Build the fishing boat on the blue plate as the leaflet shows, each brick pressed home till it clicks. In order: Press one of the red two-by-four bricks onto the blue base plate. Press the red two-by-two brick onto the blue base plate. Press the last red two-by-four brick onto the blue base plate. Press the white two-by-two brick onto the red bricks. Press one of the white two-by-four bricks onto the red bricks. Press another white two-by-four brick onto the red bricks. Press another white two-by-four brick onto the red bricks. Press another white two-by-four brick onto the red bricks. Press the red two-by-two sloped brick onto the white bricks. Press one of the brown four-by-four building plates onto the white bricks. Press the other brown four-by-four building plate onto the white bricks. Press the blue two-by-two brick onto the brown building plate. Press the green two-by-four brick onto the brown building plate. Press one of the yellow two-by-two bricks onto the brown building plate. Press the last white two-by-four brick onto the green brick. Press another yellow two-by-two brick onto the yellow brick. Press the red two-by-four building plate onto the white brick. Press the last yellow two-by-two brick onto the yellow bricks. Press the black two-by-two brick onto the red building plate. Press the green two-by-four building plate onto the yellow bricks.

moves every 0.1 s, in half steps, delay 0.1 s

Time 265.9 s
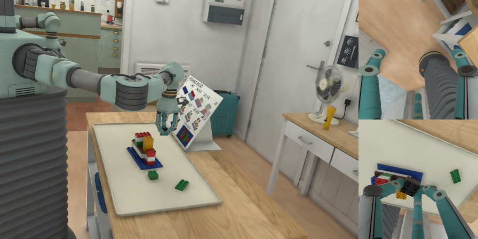C520 R497619541500600499519499402018t500460646i505502646m495501647e471564475 L332600688500600500600500507142t500582647i571459647m429459647e266552667

R409502559501460502500e516504539
R425512548501468502500e515508537
R441522535501476502500
R462526520500484503500
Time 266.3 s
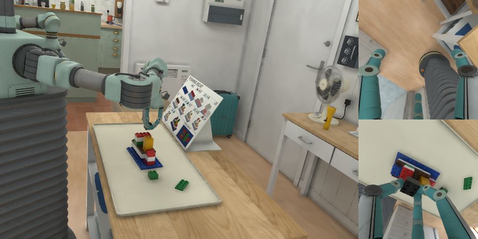C520 R481620552499600499542500409018t500460646i505502646m495501647e474564482 L332600688500600500600500507142t500582647i571459647m429459647e266552667

R480524511
R493520503
R497514500
R499508498
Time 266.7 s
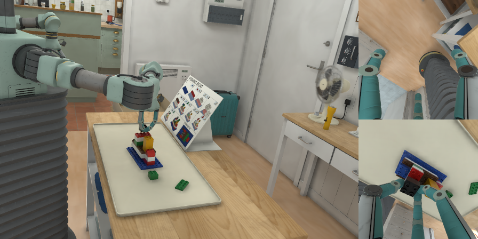C520 R479624553498600499545500411018t500460646i505502646m495501647e475566484 L332600688500600500600500507142t500582647i571459647m429459647e266552667

hold
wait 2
R500504497
R502508499
R502512499
